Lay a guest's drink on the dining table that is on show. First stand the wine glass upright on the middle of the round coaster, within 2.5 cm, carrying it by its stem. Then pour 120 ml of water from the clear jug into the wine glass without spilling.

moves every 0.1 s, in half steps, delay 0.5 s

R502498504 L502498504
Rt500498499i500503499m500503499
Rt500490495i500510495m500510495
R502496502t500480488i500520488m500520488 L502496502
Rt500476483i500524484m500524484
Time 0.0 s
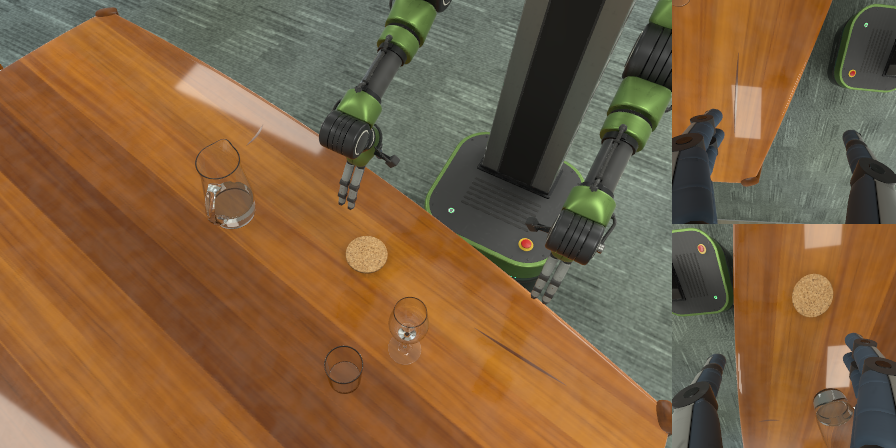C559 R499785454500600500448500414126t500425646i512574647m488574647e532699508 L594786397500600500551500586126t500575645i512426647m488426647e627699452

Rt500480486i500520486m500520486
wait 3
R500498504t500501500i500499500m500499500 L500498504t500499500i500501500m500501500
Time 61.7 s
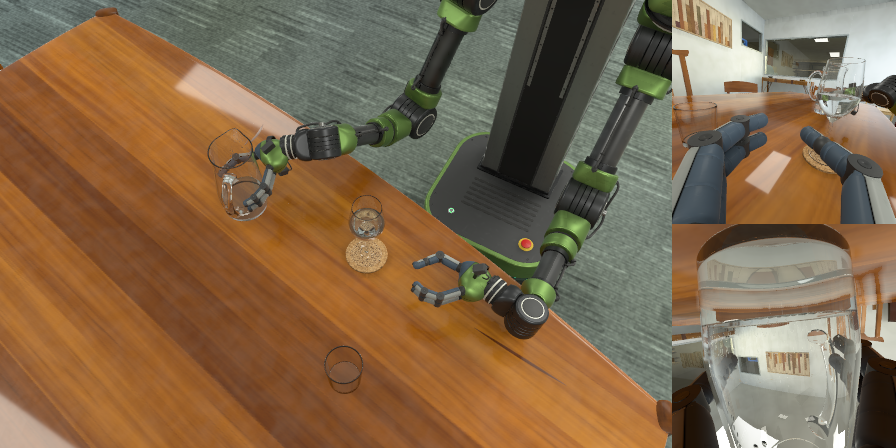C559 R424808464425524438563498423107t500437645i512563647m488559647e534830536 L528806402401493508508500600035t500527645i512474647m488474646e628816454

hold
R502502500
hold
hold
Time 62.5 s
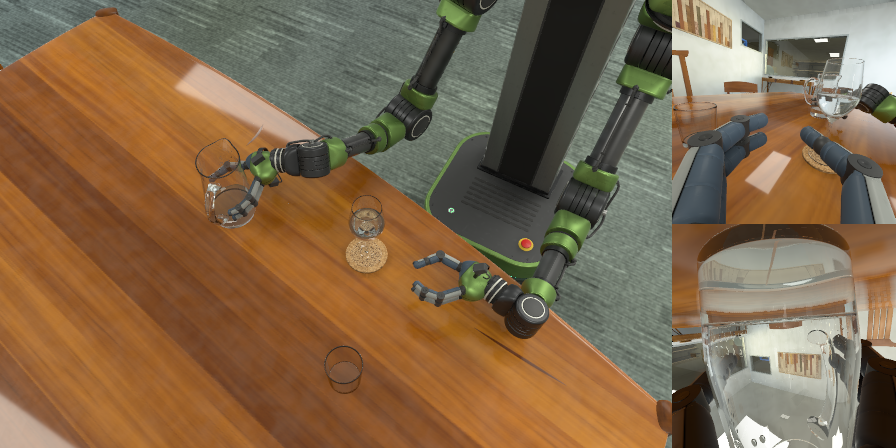C559 R415815463419525448554500416107t500437645i512563647m488559647e531828533 L528806402401493508508500600035t500527645i512474647m488474646e628816454

Rt500497500i500503500m500502500
Rt500497501i500503501m500503501
Rt500488499i500512498m500514499
Rt500480494i500518493m500522494
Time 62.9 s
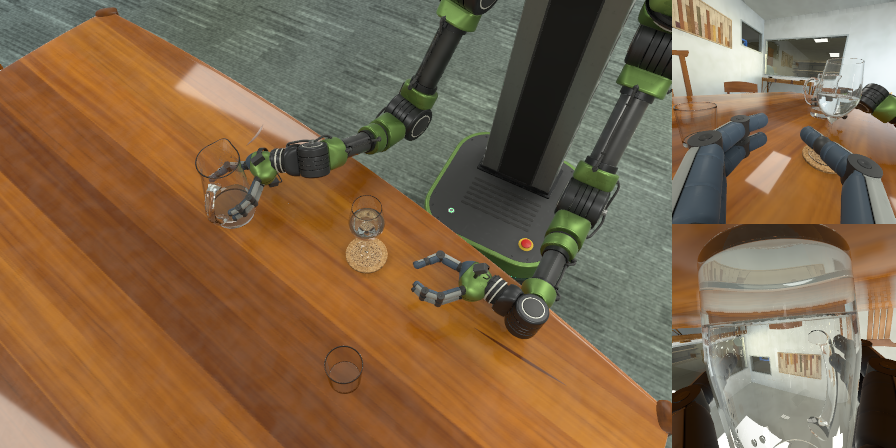C559 R415815463419525448554500416107t500437645i512563647m488560647e531828533 L528806402401493508508500600035t500527645i512474647m488474646e627816454

Ri500514494m500517494
Rt500492496i500507496m500509495
Rt500500499m500502498
hold
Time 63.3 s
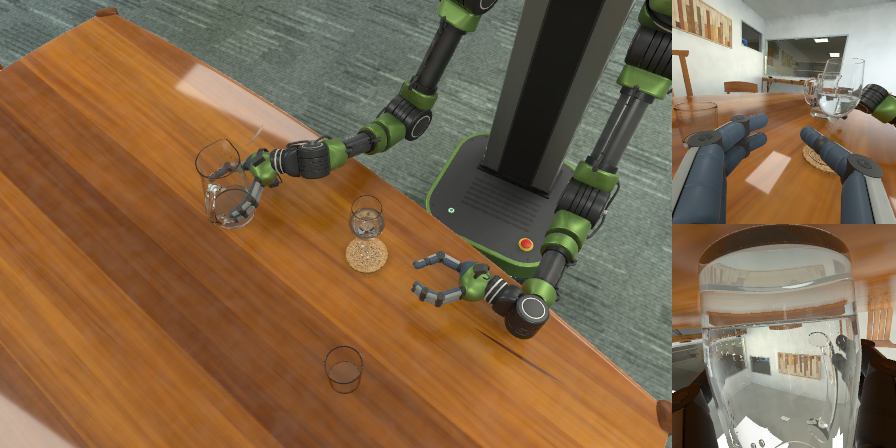C559 R415815463419525448554500416116t500432645i512567647m488563647e531828533 L528806402401493508508500600035t500527645i512474647m488474646e628816454

R504498502
R514496509
R527496517
R545492530
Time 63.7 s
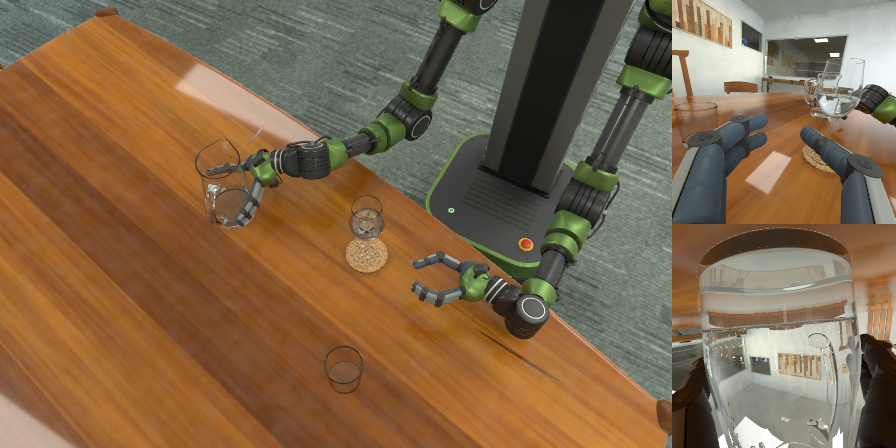C559 R415816463419526448554500416126t500414640i512582642m488582642e531828533 L528806402401493508508500600035t500527645i512474647m488474646e628816454

R562488541
R580480552
R591472558
R589466556
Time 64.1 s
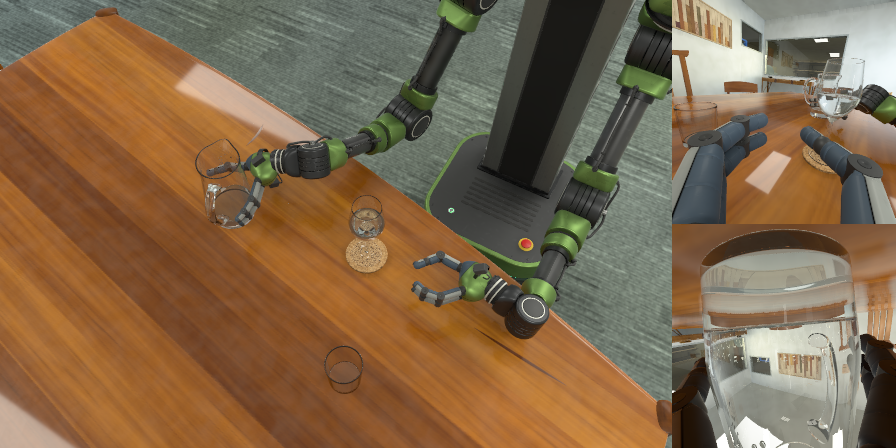C559 R415816463419526448554500416126t500416640i512583641m488583641e531828533 L528806402401493508508500600035t500527645i512474647m488474646e627816454

R582462552
R566466541
R548470532
R531480520
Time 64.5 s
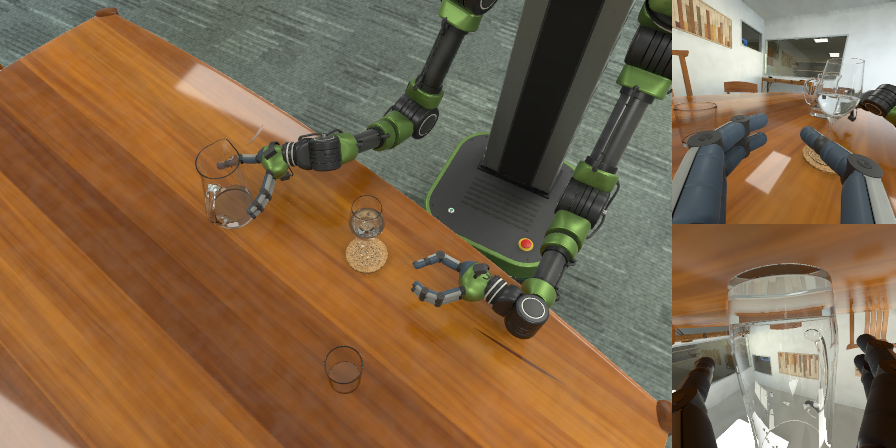C559 R424814469419526448554500416126t500416640i512583641m488583641e537832538 L528806402401493508509500600035t500527645i512474647m488474646e627816454

R516488511
hold
hold
hold
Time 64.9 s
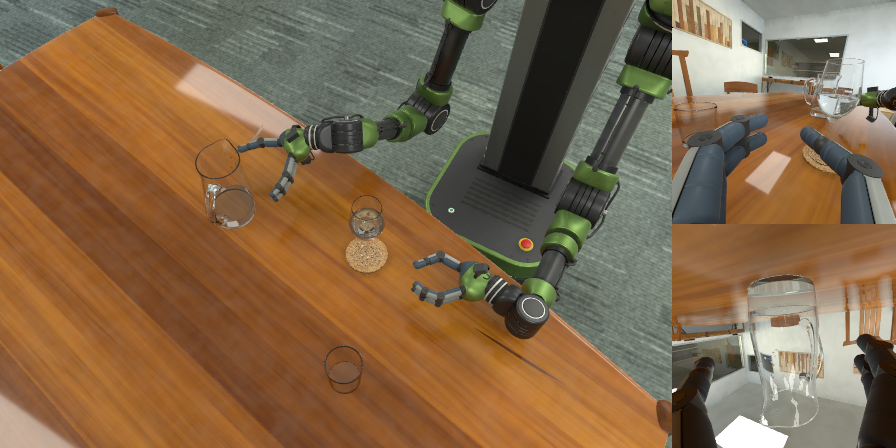C559 R437809477419526448554500416126t500416640i512583641m488583641e546836545 L528806402401493508509500600035t500527645i512474647m488474646e627816454

hold
hold
R500498500
hold
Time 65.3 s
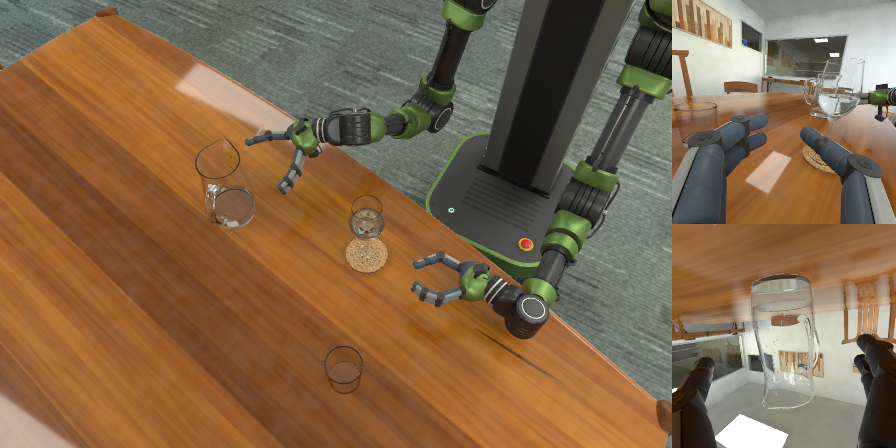C559 R441807479419526448554500416126t500416640i512583641m488583641e548837546 L528806402401493508508500600035t500527645i512474647m488474646e627816454

hold
hold
hold
hold
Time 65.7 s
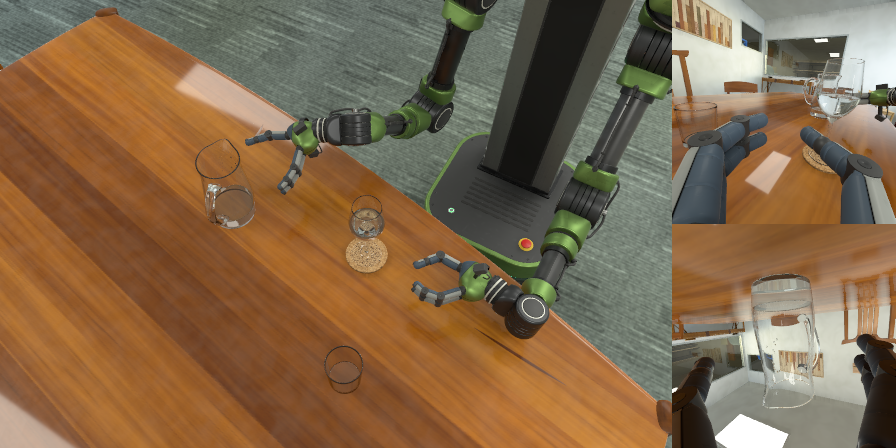C559 R441807479419526448554500416126t500416640i512583641m488583641e548837546 L528806402401493508508500600035t500527645i512474647m488474646e627816454

hold
hold
hold
hold
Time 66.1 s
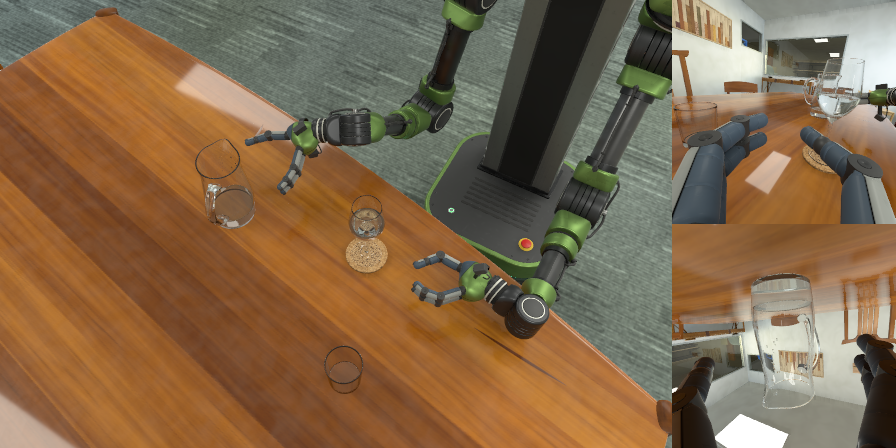C559 R441807479419526448554500416126t500416640i512583641m488583641e547837546 L528806402401493508508500600035t500527645i512474647m488474646e627816454

hold
hold
hold
hold
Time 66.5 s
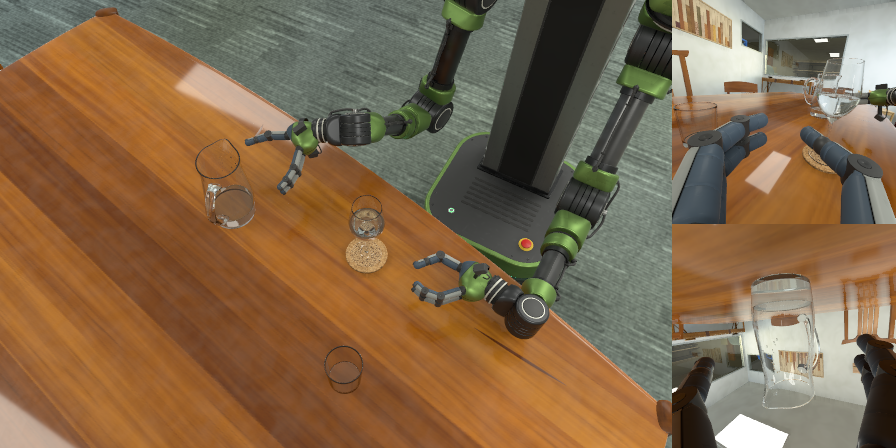C559 R440807479419526448554500416126t500416640i512583641m488583641e547837546 L528806402401493508508500600035t500527645i512474647m488474646e627816454

hold
hold
hold
hold
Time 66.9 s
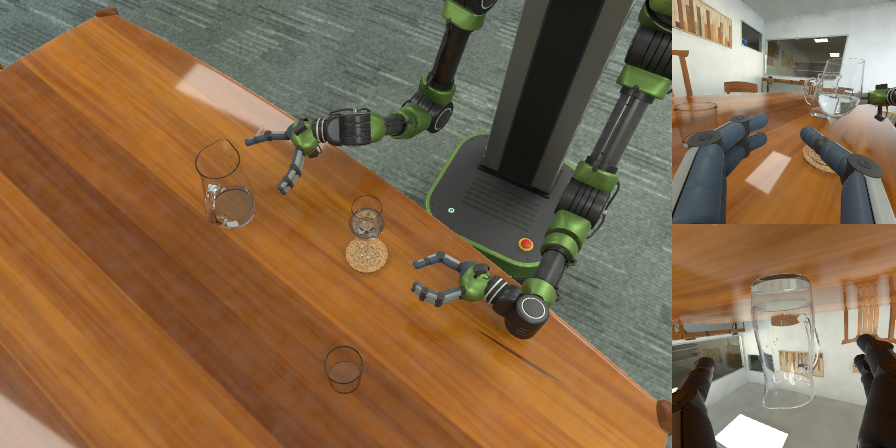C559 R440807479419526448554500416126t500416640i512583641m488583641e547837546 L528806402401493508508500600035t500527645i512474647m488474646e627816454

hold
hold
hold
hold
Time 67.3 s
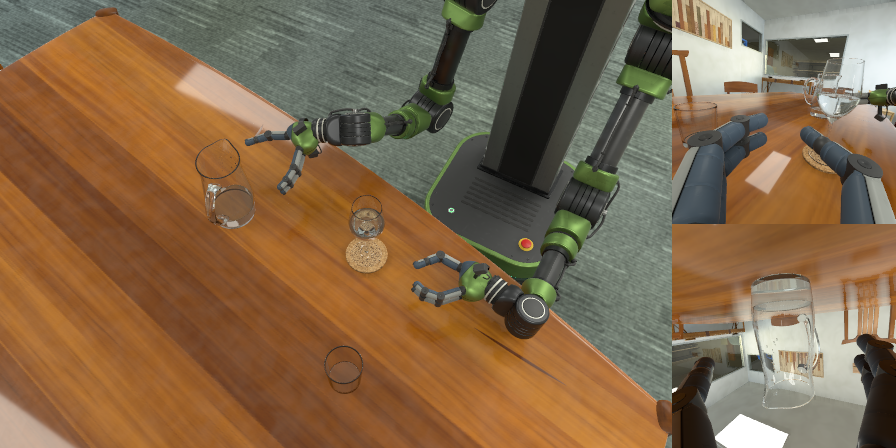C559 R440807479419526448554500416126t500416640i512583641m488583641e547837546 L528806402401493508508500600035t500527645i512474647m488474646e627816454

done
